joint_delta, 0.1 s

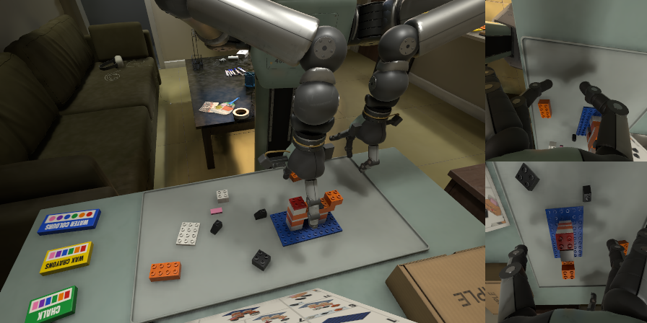R joints 117 14 -118 92 -68 25 -26, 554 -65 124, 1 0 -100, -98 -22 -1, 126, tips 0 -75 145, 23 103 129, 0 74 147, -23 99 133. L joints 118 34 -116 129 -67 15 15, 398 138 87, -5 -2 -100, 97 23 -5, 43, tips 0 31 145, 23 -103 129, 0 -30 147, -23 -100 131. Torso joints 628. Base. Camera 937 -195 560, -76 1 -65, 4 100 -3

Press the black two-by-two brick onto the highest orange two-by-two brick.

R498498486485506505458494t500507500i500500500m500493500r500504496 Lt500500500i500500500m500500500r500496496 B500500500
